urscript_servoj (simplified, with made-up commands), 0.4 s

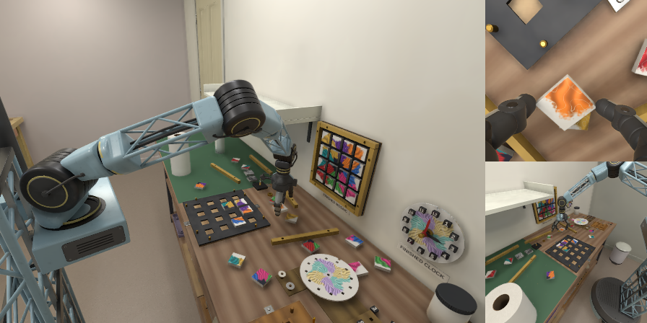R joints 30 66 45 84 -54 53 -4, 830 -39 1051, 1 0 -100, 82 58 1, 71, tips 0 -49 176, 30 106 170, 0 46 178, -30 106 171. Torso joints 766. Base. Camera 120 -751 1734, 52 75 -42, 83 -56 1
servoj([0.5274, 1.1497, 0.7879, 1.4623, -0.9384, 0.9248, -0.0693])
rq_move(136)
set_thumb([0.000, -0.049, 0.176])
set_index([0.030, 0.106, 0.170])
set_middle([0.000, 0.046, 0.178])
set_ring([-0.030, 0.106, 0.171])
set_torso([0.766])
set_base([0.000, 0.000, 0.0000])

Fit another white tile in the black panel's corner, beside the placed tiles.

servoj([0.5301, 1.0603, 0.7650, 1.7198, -0.9839, 0.7980, 0.1174])
rq_move(160)
set_thumb([0.000, -0.043, 0.176])
set_index([0.030, 0.099, 0.175])
set_middle([0.000, 0.038, 0.177])
set_ring([-0.030, 0.100, 0.174])
